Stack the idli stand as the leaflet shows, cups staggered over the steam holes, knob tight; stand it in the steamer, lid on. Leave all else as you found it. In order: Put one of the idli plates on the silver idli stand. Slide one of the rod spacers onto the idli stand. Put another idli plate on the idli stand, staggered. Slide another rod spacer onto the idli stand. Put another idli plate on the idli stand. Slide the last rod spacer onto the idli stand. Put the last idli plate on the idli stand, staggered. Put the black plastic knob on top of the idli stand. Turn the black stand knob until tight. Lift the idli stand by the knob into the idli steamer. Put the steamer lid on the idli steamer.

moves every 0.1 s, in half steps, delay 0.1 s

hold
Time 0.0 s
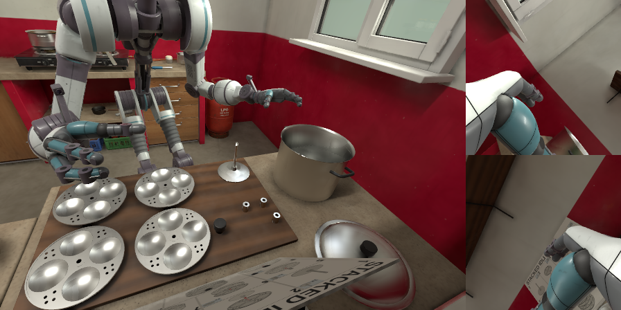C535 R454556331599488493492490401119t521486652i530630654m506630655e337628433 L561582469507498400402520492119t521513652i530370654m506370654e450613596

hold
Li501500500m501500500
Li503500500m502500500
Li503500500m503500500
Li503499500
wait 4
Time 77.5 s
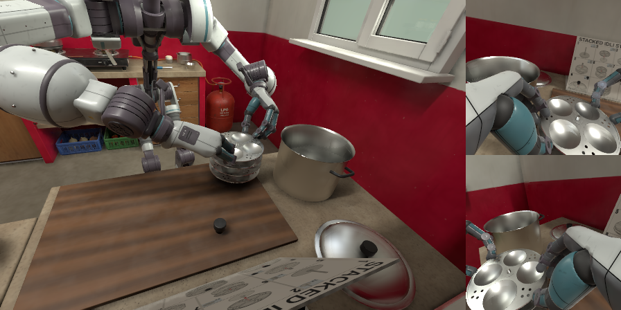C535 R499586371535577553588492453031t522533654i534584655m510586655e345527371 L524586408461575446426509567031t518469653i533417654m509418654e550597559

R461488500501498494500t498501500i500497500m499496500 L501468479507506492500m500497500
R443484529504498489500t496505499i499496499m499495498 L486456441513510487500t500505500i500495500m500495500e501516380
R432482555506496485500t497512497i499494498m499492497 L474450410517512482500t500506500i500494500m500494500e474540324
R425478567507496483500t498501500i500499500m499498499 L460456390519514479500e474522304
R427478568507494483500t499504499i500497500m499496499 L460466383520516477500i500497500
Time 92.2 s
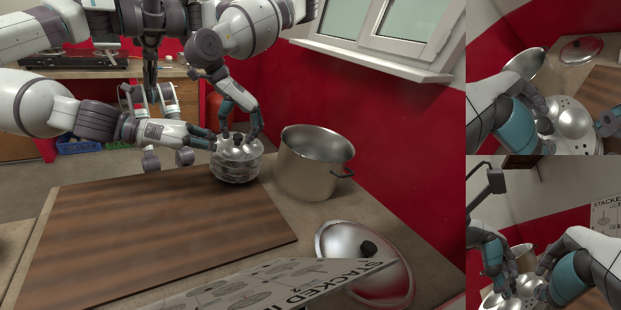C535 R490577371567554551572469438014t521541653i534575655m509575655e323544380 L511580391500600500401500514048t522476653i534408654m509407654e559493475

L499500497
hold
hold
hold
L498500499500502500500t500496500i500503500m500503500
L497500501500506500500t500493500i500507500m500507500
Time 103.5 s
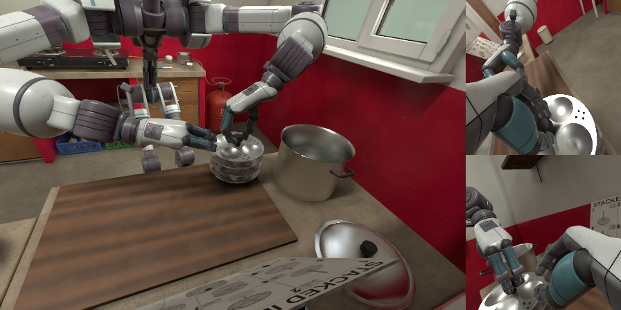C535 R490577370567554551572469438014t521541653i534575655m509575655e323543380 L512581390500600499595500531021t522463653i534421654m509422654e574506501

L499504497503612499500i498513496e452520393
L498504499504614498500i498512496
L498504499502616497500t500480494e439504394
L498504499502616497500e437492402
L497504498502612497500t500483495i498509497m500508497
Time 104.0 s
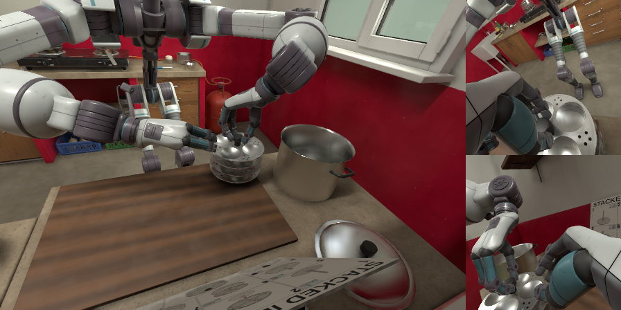C535 R490577370567554551572469438014t521541653i534575655m509575655e323544380 L512581390499600498579500439021t521463653i534422654m508423654e564511478

L497504498503580495500t500494498i499503499m500503499
L498502499503544495500t500501500i500499500m500499500
L500502500502518497500e488490486
L500502500501508498500m500499500
L500500500501496498500t499500500i500499500m500499500
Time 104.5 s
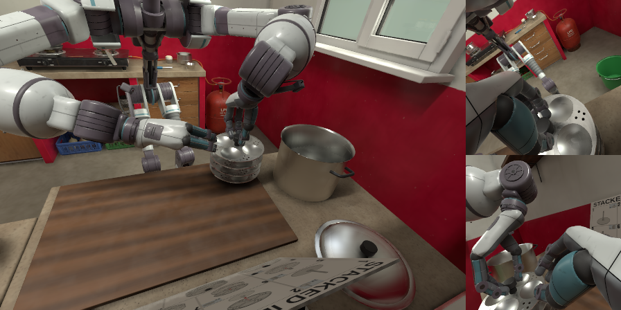C535 R490577370567554551572469438014t521541653i534575655m509575655e323544380 L512581390500600499541499409024t522465653i534420654m508421654e555510466

L500500500500480500500t499502500i500498500m500497500
L500500500500444500500t499507500i500493500m500492500e524504530
L502500501499410502500t500511500i499488500m500488500
L503498502501388503500t500509500e555506579
L505498503500382504500i499495500
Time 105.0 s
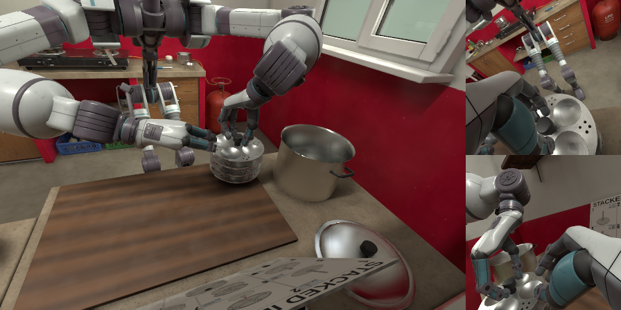C535 R489577370567554551572469438014t521541653i534575655m509575655e323544380 L511581390501600499575499434042t521474653i534411654m508411654e559510471

L503498502498380503500t500501500i500499500m501498500e561494608
L502498501498382503500e555482611
L499496502498388503500
L500494500495396504500e535464595
L498500503495408504500
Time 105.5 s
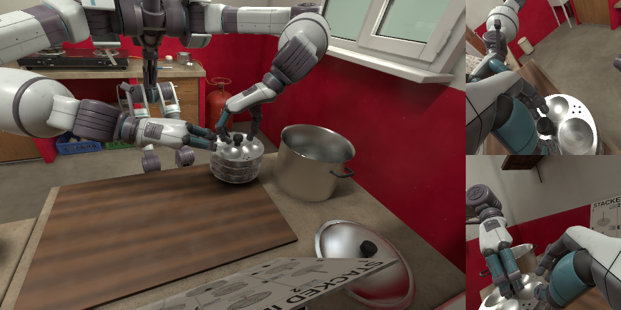C535 R490576370567554550572469438014t521541653i534575655m509575655e323543380 L512580390502600501596498528048t521476653i534408654m509408654e572507495

L499496502495422504500
L499498502496432502500e506446545
L498500499497436501500
L498498499497440501500e488422516
L497498501499444502500
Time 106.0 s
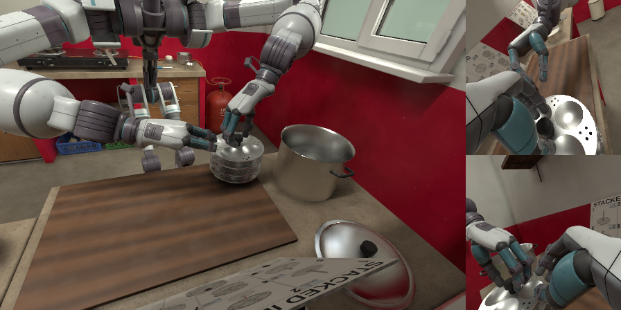C535 R490577370567554551572469438014t521541653i534575655m509575655e323544380 L512581390500600501560499580048t521476653i534408654m509408654e575494507

L498498503499448502500e491462507
L496498502500450500500e504502509
L499502502498446499500e513536510
L501500498498436499500
L501502498498430499500
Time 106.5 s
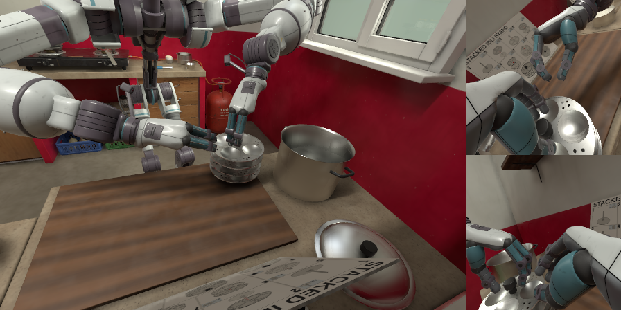C535 R490577370567554551572469438014t521541653i534575655m509575655e323544380 L511581390499600500517500599048t521476653i534408654m509408654e574488509

L499498497498424499500
L498500499501414498500
L497500498501404498500e473494424
L497500498501394498500e459486401
L497500498501386498500e446486387
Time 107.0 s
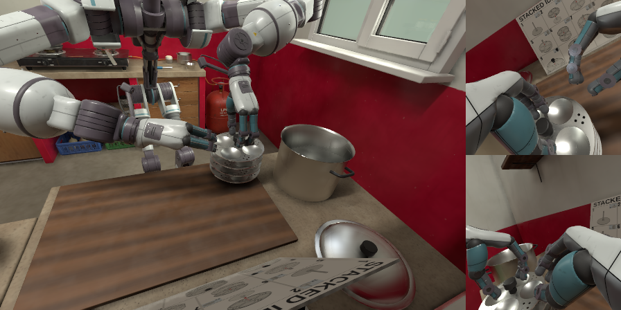C535 R490577370567554551572469438014t521541653i534575655m509575655e323544380 L511581390498600499446500584048t521476653i534408654m509408654e572492500

L497500498504382498500
L498502496504386498500e437506386
L498500499504420498500
L500500500505462496500
L501500503
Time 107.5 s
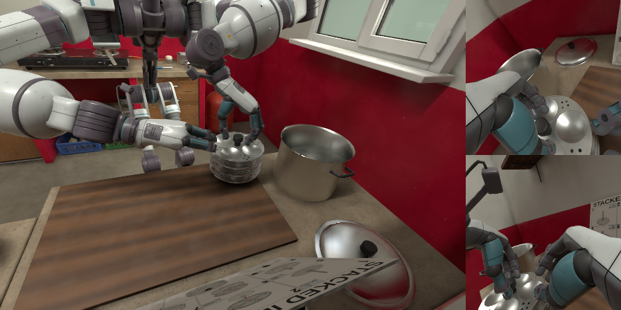C535 R489577370567554551572469438014t521541653i534575655m509575655e323543380 L511581389499600498401499515048t521476653i534408654m509408654e560492476

hold
hold
L501500503500504500500t500497500i500502500m500502500
L502500504500506500500t500494500i500506500m500505500
L502500504500508500500t500491500i500509500m500509500
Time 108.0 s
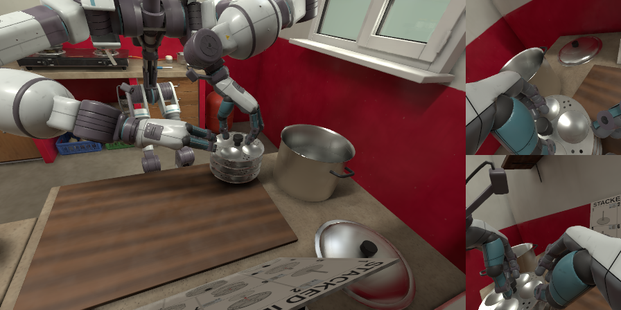C535 R490577370567554551572469438014t521541653i534575655m509575655e323544380 L511580390500600500401500515046t521475653i534409654m509409654e558492474

L501500503500508500500t500489500i500511500m500510500
L500500500500508500500t500494500i500507500
L500500500500508500500t501495499i499503499m500502499
L500500500500508500500t501486496i499507498m499505498
L500500500500516500500t502481494i499509497m499507497
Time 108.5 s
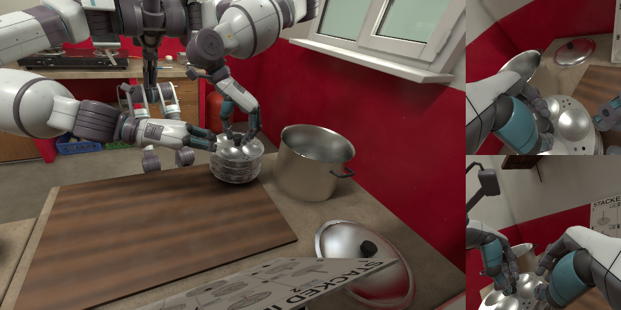C535 R490577370567554551572469438014t521541653i534575655m509575655e323544380 L511580390500600500402500522025t522464653i533419654m509419653e560492476

L500500500500552500500t501483495e526492546
L502500501498588499500t502482495i499511498m500508498e544488582
L502502504497610501500t502480494i498511497m500509497
L502502504497614501500t503477493i498512497m500511497e554506613
L502502501499608502500t503474491i498514495m500512495
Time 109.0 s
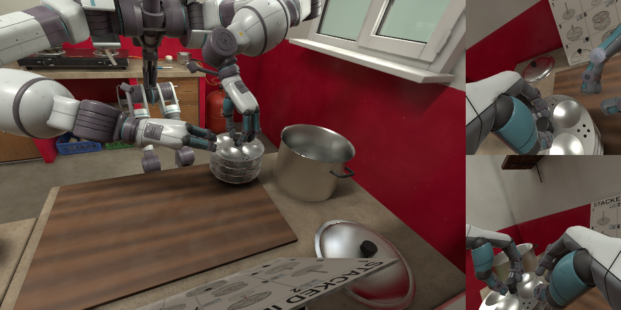C535 R490577370567554551572469438014t521541653i534575655m509575655e323544380 L511581391501600500433500574021t522462652i534420654m509420653e567491489

L502504501499602502500i498515495e535506590
L502504501499590502500t502473490i498516495m499513495e520492565
L500504500498576503500
L500504500499564502500e505488526
L500504500499560502500
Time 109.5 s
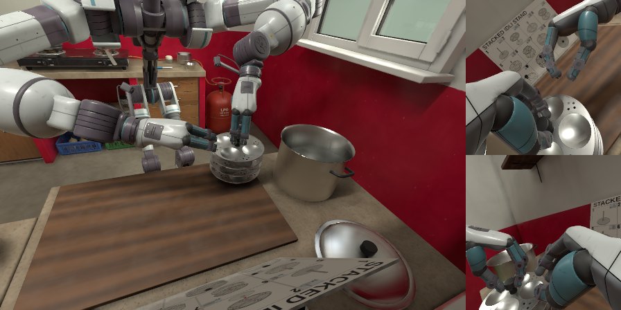C535 R490577370567554551572469438014t521541653i534575655m509575655e323544380 L512581391501600500505500600020t521461652i534421654m508421653e574490508

L500502500499558502500
L501502498501554503500e500502500
L501502498501552503500
L501502498500552500500e508538495
L501502498500556500500
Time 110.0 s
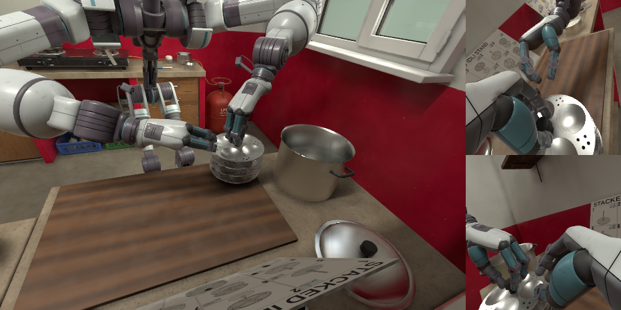C535 R490577370567554551572469438014t521541653i534575655m509575655e323544380 L512581391501600499551500586020t521461652i534421654m508421653e574490509

L501502498502564501500e507562481
L501504498502568501500t503474491m500513495
L499504497502574501500e493552454
L498504499503584499500
L498504499503598499500t503475492i497514496e473540416
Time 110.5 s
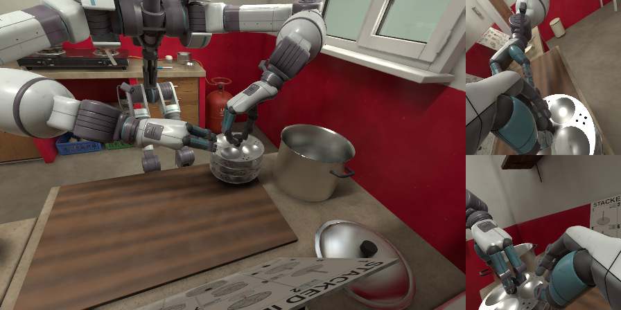C535 R490577370567554551572469438014t521541653i534575655m509575655e323543380 L512581390500600499590500544020t521461652i534421654m508421654e575504504

L498504499503608499500
L498504499504614498500e453522395
L497506501502616497500t503476492m500511496e444510390
L496506500502616497500t503477492i498513496
L496506500503616495500i498512496e438494405
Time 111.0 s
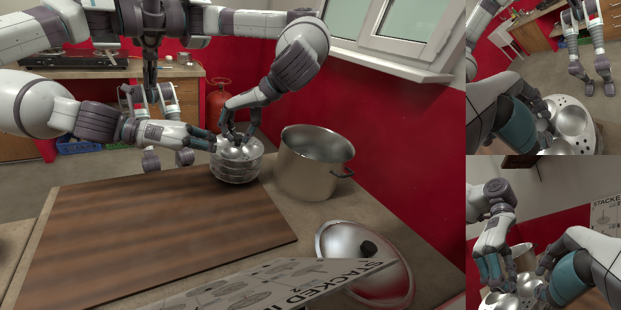C535 R490577370567554551572469438014t521541653i534575655m509575655e323544380 L512581390499600498589500453021t521462652i534421654m508421654e566511482

L497506501503608495500t502483495i499509497m500508497
L497504501503576495500t500494498i499503499m500502499
L499504502504540498500t499500500i500499500m500499500
L499502502502516497500t499500500
Li500499500m500498500e494492494
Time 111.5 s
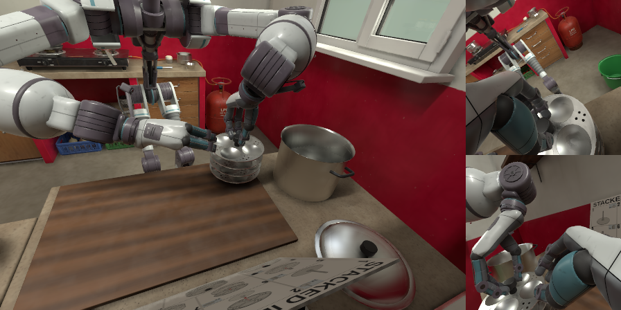C535 R490577370567554551572469438014t521541653i534575655m509575655e323544380 L512581390499600499542500409024t521465653i534421654m508421653e556511467

L499502502501494498500t500499500i500498500m500498500
L499500502501478498500t500501499i500496500m500496500
L502500501502442501500t500506499i500493500m500493500e524504530
L502500501500406500500t500511500i500490501m500490501
L505500503499386502500t500512501m501491501e559506586
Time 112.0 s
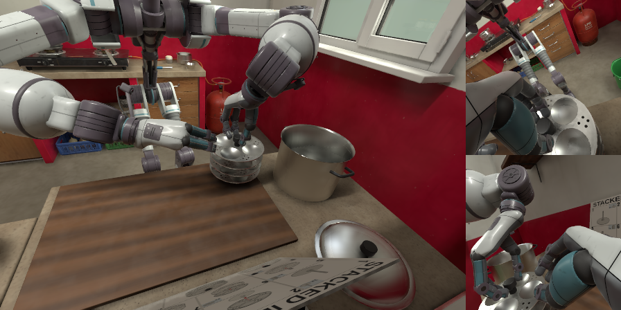C535 R489577370567554551572469438014t521541653i534575655m509575655e323544380 L512581390501600500563499422034t521469652i534415654m508415654e557510468

L504498505498382503500t500506501i500495500e562500599
L503496502498382503500
L502496501498382503500e556488614
L499498502497388505500e545474608
L501496503497396505500
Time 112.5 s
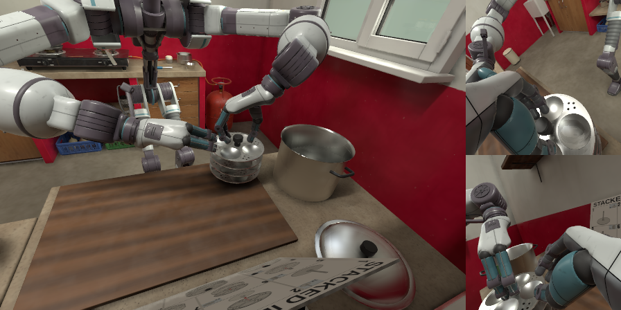C535 R490577370567554551572469438014t521541653i534575655m509575655e323544380 L512581390502600501599498512049t521477653i534408654m509408654e570509491

L499494502495410504500e524458577
L499498502495422504500
L498498499496432502500e505448543
L500498500497436501500e495434525
L497498501497440501500
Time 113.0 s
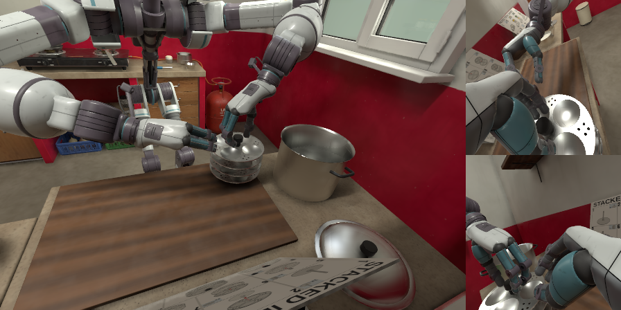C535 R490577370567554551572469438014t521541653i534575655m509575655e323544380 L512581390500600501567499574049t521477653i534408654m509408654e575498507

L497496501497444501500
L498498503499448502500e495470509
L499500502500448500500e503504506
L500502500500444500500
L501500498498440499500
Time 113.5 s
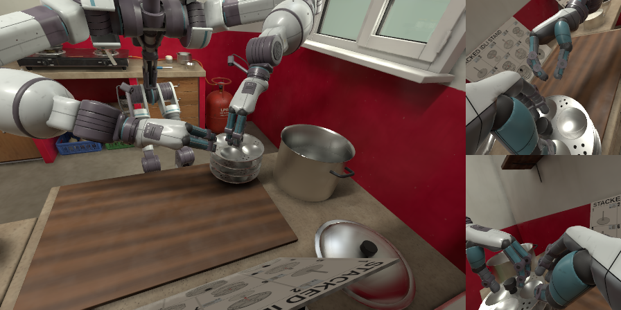C535 R489577370567554551572469438014t521541653i534575655m509575655e323544380 L511581391500600501525500597049t521477653i534408654m509408654e574488510

L498498499498436499500e495504481
L498498499498434499500
L498500499501422498500e485498451
L498502499501408498500e475492429
L499500497501396498500e458486403
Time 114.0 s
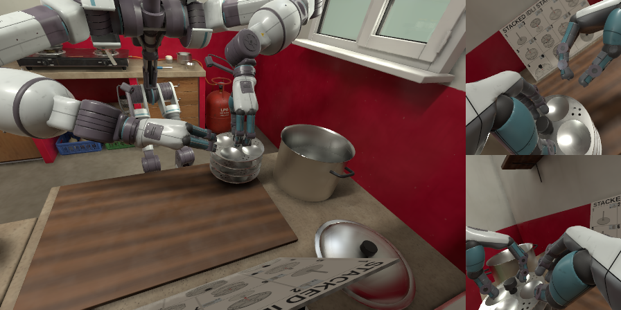C535 R490577370567554551572469438014t521541653i534575655m509575655e323544380 L512581391499600500465500594049t521477653i534408654m509408654e573490504

L498500496501388498500
L498500496504384498500e440496381
L498502499504382498500e433500381
L498498499502410497500
L497500501503454495500
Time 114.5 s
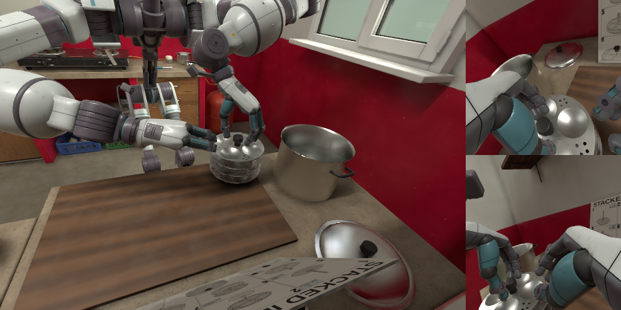C535 R490577370567554551572469438014t521541653i534575655m509575655e323544380 L512581390498600498403499524049t521477653i534408654m509408654e561489480

hold
hold
hold
L499500497502502501500t500496500i500502500m500502500
L499500497502506501500t500492500i500505500m500506500
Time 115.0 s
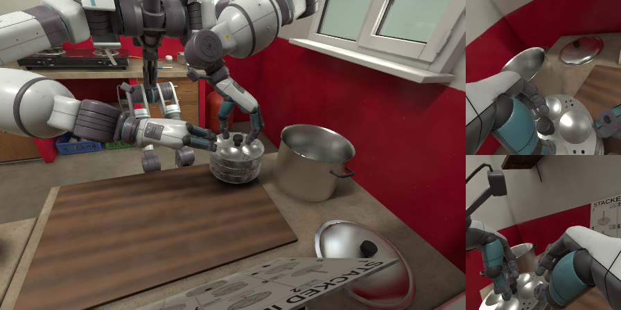C535 R490577370567554551572469438014t521541653i534575655m509575655e323544380 L511581391501600499401501514049t521477653i534408654m509408654e558489474

L501500498500508500500t500489500i500508500m500509500
L502500501500508500500t500489500i500510500m500510500
L500500500500508500500t500498500i500504500m500503500
L500500500500508500500t501493498i499503499m500504498
L500500500500508500500t502483495i499507498m499508497
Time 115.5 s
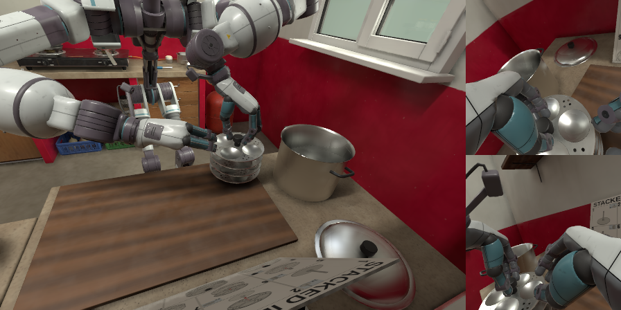C535 R490577370567554551572469438014t521541653i534575655m509575655e323544380 L511581390500600500402500520028t521466653i534418654m509418654e558489476

L500500500500518500500t503471490i498514496m499514495
L500500500498552499500t503471490i498514496m499513495e526490546
L502500501498588499500
L502500504499610502500e555502604
L502502504499614502500e555510611
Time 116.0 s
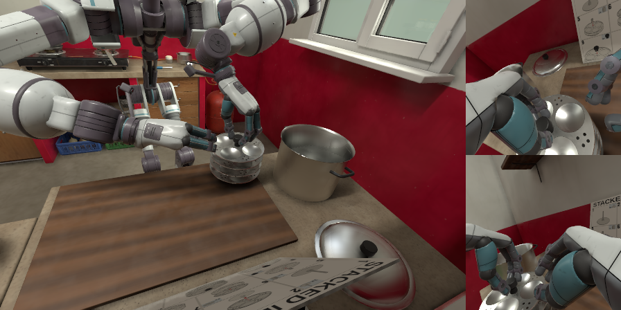C535 R489577370567554551572469438014t521541653i534575655m509575655e323544380 L511581390501600500420501560021t521461652i533420654m508420653e563488484

L501502503497608501500e547512605
L501502503497600501500e536510589
L502502501499588502500e520488565
L502502501499574502500
L500502500501564503500e504482525
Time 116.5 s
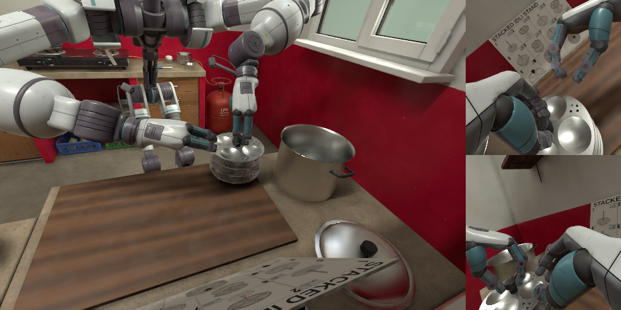C535 R490577370567554551572469438014t521541653i534575655m509575655e323544380 L512581390502600500493500600021t522461652i533420654m508420653e572488505

L500502500501560503500
L500502500499556502500
L500502500499554502500e511534509
L500502500499552502500e518568508
L500502500499552502500e520592505
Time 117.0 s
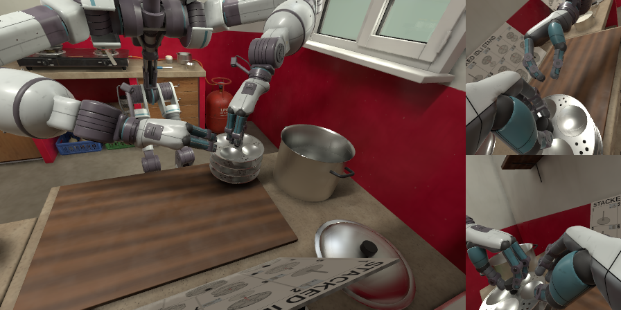C535 R490577370567554551572469438014t521541653i534575655m509575655e323544380 L512581390501600499542500591021t521461652i533420654m508420653e574488509

L503502499500556500500t502474491i499514496m500513495e516590496
L503502499501564498500
L502502501503570499500
L500502500503574499500
L500504500503586499500e483542439
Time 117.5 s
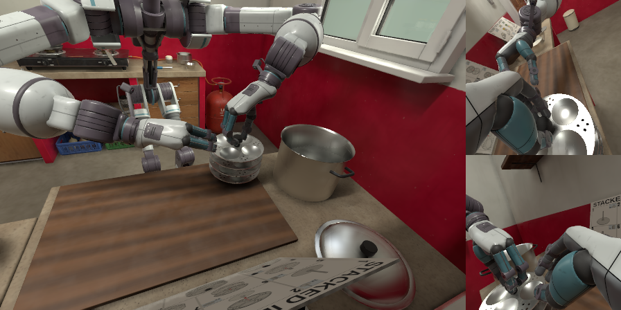C535 R489577370567554551572469438014t521541653i534575655m509575655e323543380 L512581390500600499582500557021t521461652i534420654m509420654e576507507

L500504500501598498500
L500504500501608498500e459524397
L498504499502614497500
L498504499502616497500e442500386
L498504499503616495500e437484391
